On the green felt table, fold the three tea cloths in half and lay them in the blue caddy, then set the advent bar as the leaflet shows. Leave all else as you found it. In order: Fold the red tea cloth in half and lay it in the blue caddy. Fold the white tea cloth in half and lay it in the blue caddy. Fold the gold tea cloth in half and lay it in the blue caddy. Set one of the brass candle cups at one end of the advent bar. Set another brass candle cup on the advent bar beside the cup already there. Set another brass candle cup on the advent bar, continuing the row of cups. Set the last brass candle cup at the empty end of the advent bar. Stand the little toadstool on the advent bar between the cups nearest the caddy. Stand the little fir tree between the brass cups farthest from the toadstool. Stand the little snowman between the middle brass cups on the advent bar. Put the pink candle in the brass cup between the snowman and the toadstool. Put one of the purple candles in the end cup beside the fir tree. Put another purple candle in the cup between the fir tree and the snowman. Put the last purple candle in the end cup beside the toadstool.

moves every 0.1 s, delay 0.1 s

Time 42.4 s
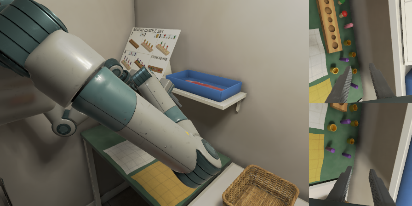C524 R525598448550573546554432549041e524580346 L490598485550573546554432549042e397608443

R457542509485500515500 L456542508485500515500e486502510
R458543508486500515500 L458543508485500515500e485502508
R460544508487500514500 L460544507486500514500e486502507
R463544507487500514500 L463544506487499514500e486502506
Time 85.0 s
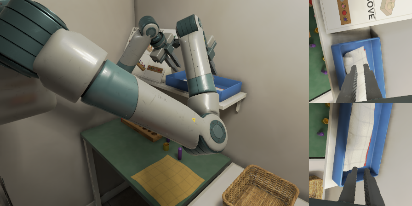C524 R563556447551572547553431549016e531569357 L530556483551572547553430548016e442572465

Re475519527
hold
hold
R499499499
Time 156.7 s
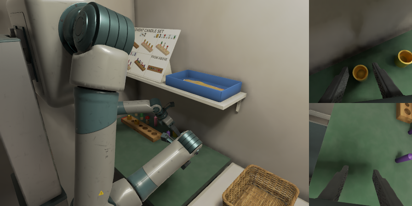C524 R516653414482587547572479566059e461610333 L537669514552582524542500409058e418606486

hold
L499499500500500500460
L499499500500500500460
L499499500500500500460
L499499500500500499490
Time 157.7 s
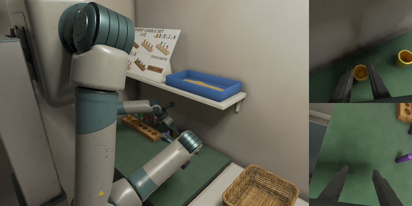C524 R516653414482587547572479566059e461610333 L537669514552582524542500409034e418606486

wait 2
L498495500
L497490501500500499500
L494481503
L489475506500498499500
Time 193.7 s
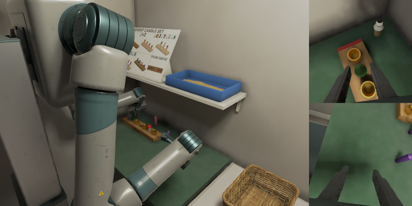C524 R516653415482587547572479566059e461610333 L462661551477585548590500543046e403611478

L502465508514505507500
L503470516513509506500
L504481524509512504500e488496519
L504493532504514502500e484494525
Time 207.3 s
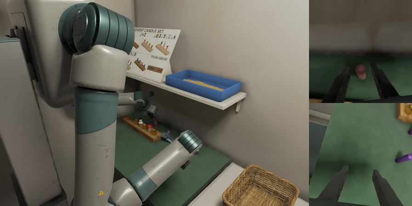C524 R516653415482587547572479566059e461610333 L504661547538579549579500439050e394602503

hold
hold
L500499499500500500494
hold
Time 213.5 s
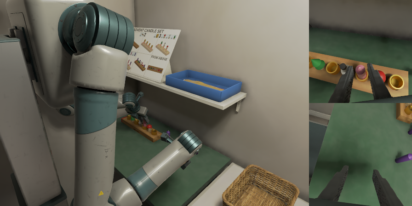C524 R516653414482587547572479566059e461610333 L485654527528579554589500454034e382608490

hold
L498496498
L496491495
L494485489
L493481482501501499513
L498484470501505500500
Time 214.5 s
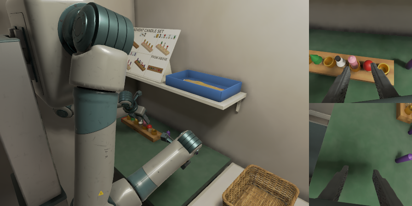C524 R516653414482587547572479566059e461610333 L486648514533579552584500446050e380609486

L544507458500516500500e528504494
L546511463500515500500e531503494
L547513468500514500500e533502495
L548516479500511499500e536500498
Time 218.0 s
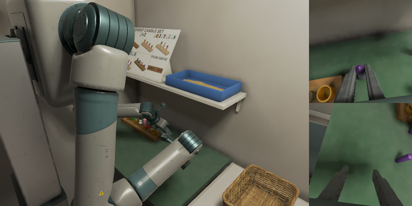C524 R516653414482587547572479566059e461610333 L522660499547579540565500424021e406609484

L490477492e497500501
L481476491500496501500e492502498
L471475490500494501500e486503495
L459477492500490500500e478506489
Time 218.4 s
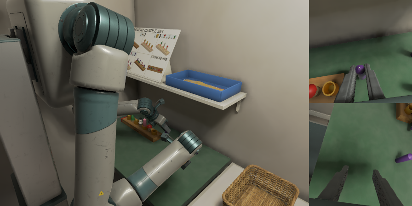C524 R516653414482587547572479566059e461610333 L519653497547579540566500425021e405609484

L452480496500487500500e473506486
L449485503501484500500e472506485
L450490510501482500500e474504486
L449493518501480500500e474503489
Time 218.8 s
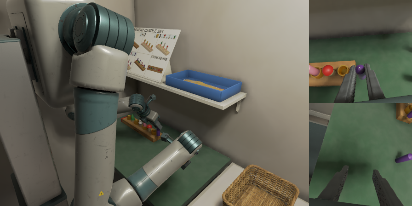C524 R516653414482586547572479566059e461610333 L505646495541579546575500434021e396611481

L448495524500479500500
L448497530500479501500
L449498533500479501500
L453498535501479500500e480499499
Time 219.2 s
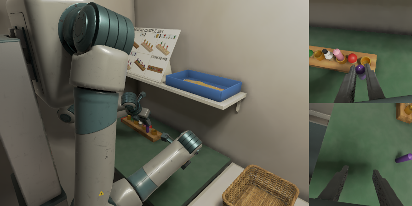C524 R516653414482587547572479566059e461610333 L488644503529579554588500453021e387612478

L455499537501480500500e483498502
L458498539501480500500e486497505
L459499541500480500500e489497505
L460499542500480500500e491497506
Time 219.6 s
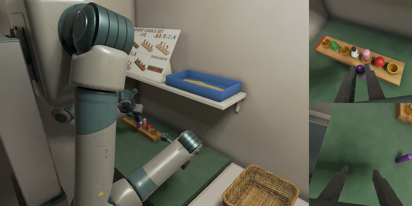C524 R516653414482587547572479566059e461610333 L474644515516579559597500474021e381611478

L461499542500481500500e492497508
L463499542501482501500e493497510
L465499542501484501500
L469499543501486500500
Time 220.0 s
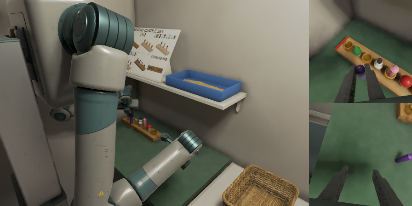C524 R516653415482587547572479566059e461610333 L461644530503579561600500496021e377610481

L472499544500488500500
L479499545500491500500
L486500545500493500500e501493522
L494501540
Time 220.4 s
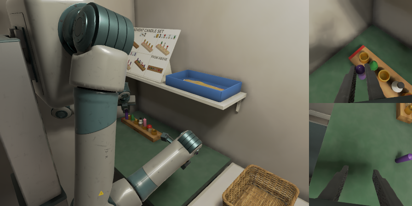C524 R516653415482587547572479566059e461610333 L452644545493579561599500511021e376609485

L501502533500497500500
L506503524
L509504517
L509504511
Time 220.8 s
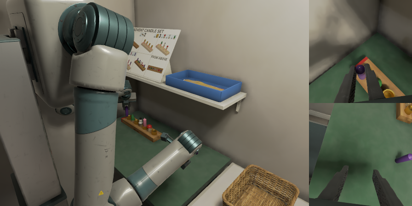C524 R516653415482587547572479566059e461610333 L452645557490579560599501515021e379607491

L506503506
L503501503
L501500501
hold
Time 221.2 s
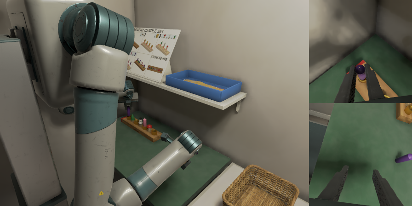C524 R516653415482587547572479566059e461610333 L454647560490579561599501515021e381607492

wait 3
L500499499
hold
hold
L500499499
L501500500
L501501500
L500503500
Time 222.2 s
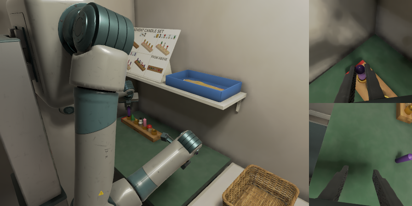C524 R516653415482587547572479566059e461610333 L455647560490579561599500515021e382607492

L500505499
L499506499
L499506499
L499506500
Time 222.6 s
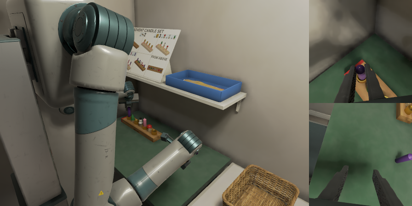C524 R516653415482587547572479566059e461610333 L455648560490579561599500515021e382607492

L500506500
L500506499
L499505499
L499505499
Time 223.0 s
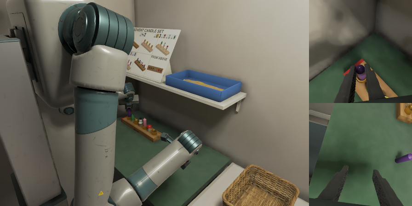C524 R516653415482587547572479566059e461610333 L455651560490579561599500515021e382607491

L499506499
L500506499
L500506499
L500506499
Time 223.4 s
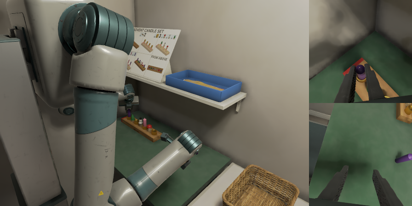C524 R516653415482587547572479566059e461610333 L455653560490579561599500515021e382607491

L499505499e499499502
hold
L499499499
hold
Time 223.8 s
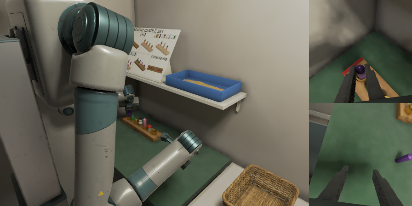C524 R516653414482587547572479566059e461610333 L455654560490579561599500515021e382607491

hold
hold
hold
hold
L499499499500500500513
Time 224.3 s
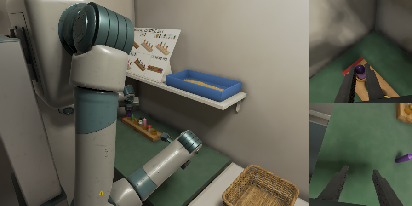C524 R516653415482587547572479566059e461610333 L455654560490579561599500515021e382607491

hold
hold
hold
L500498499
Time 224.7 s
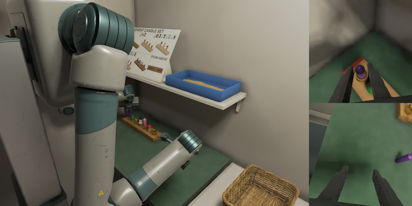C524 R516653415482587547572479566059e461610333 L455654560490579561599500515034e382607491

L500497498
L500494497
L500491495
L501488492
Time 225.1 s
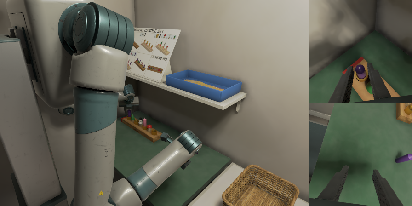C524 R516653415482587547572479566059e461610333 L455653560490579561599501515034e382607491

L502485488501500499500
L502486484
L503489479501501499500
L504493474500503500507
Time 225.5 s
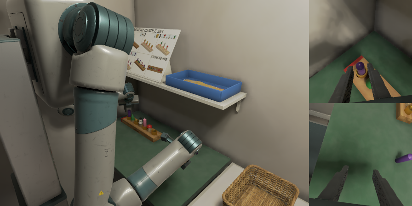C524 R516653415482587547572479566059e461610333 L456649556491579561599500515034e381608490

L504496468500506500500
L506498462500509500513
L508499455500512500500
L512499453500514500500
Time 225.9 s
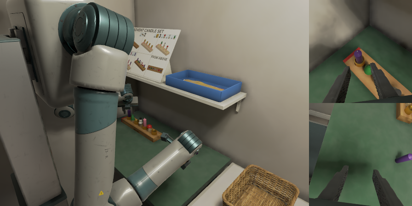C524 R516653415482587547572479566059e461610333 L457648545496579562600500508048e379609485

L517499453500515500500
L522500456500515500500e497503488
L526500457500514500500e503503490
L529500458500514500503
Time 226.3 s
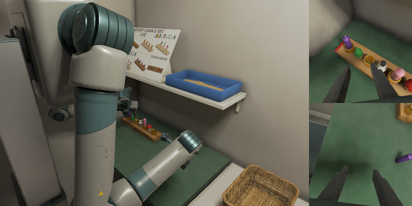C524 R516653414482587547572479566059e461610333 L463648530506579562600500491048e376610479

L531500458500514500500
L532500457500513500500
L532500457500513500500e515504489
L533500458500513500500e516504490
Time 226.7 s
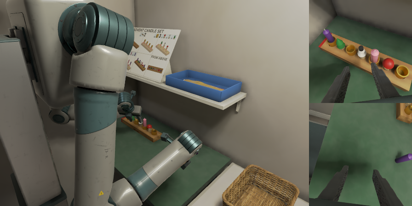C524 R516653415482587547572479566059e461610333 L471648517514579560597500477051e379612476

L534501458500514500500e517503492
L534501459500514500500e517503491
L534501459500514500500e518503491
L533501460500515500500e517502492
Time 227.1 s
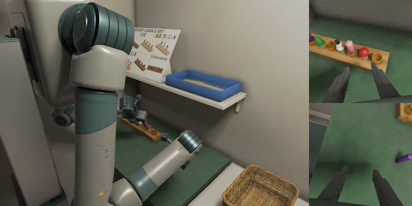C524 R516653414482587547572479566059e461610333 L484648502524578557592500461051e384613472

L534501461499515500500e517502494
L533501462499516500500e515501497
L532502463499518500500e514501500
L531502463500520499500e512500503
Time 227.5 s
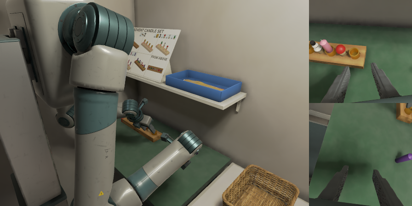C524 R516653414482587547572479566059e461610333 L495649488533579552584501445051e390613469

L531502464500521499500e511499506
L530503464500521499500e512498508
L530504465499522500500
L530504466499521500500
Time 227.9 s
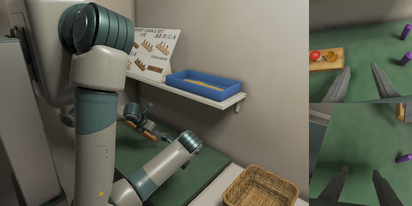C524 R516653414482587547572479566059e461610333 L505650476545578543569501427051e394613471

L530505466499520500500
L530505466500518500500
L530506466500516500500
L531508469500514500500e525497501
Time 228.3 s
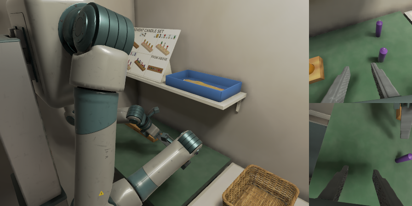C524 R516653414482587547572479566059e461610333 L515652465553579532551501414051e400613472

L533510473499511500500e527497500
L532511480499508499500e527496499
L528512488499505499500
L523512496
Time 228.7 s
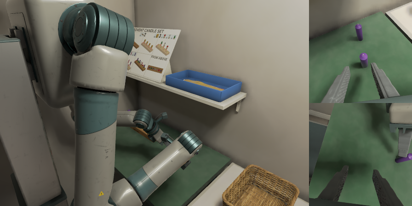C524 R516653414482587547572479566059e461610333 L526656456556579525540500408051e409612471

L519511503500501500500
L517509505
L513508507
L510506507
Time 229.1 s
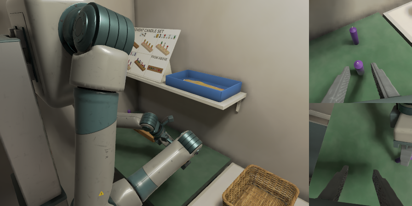C524 R516653414482587547572479566059e461610333 L533660456557579524539500408051e415611470

L506504506
L504502503
hold
hold
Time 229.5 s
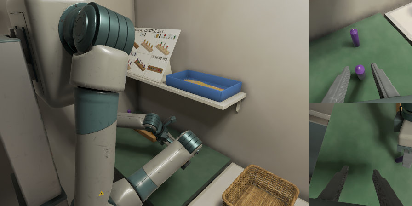C524 R516653414482587547572479566059e461610333 L536661458557579524539500408051e417610471

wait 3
L498499501
hold
hold
L498499501
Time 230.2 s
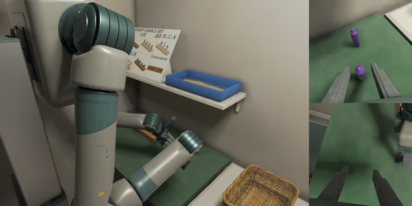C524 R516653414482586547572479566059e461610333 L536661458557579524539500408051e418610471

hold
hold
hold
L499499500500500500494
hold
